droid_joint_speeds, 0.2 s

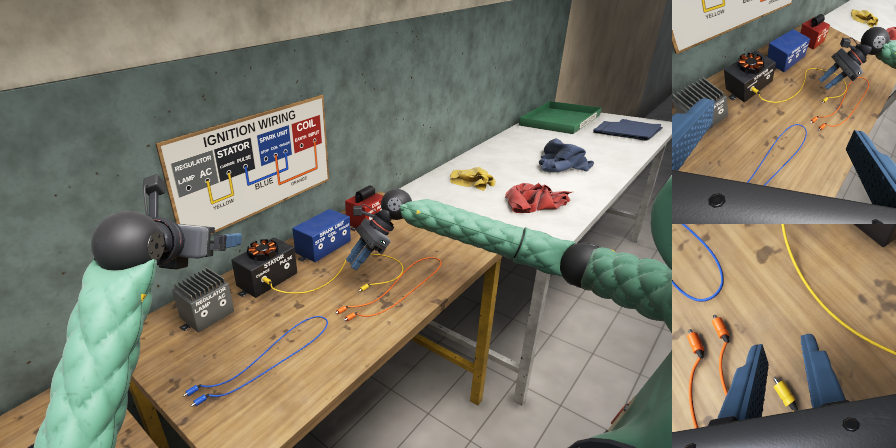R joints 57 38 -50 82 -92 71 -43, 936 -191 96, 20 63 -75, 95 -30 0, 29. L joints 51 51 -19 118 -98 71 -2, 758 268 436, 60 -66 -46, -75 -66 -3, 110. Torso joints 675. Camera 35 482 830, 72 -50 -47, -59 -80 -6

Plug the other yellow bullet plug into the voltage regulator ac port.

[-0.06, 0.06, 0.04, -0.21, 0.41, 0.37, -0.95, 0.74, 0.00, 0.00, 0.00, 0.00, 0.00, 0.00, 0.00, 0.00, 0.000]
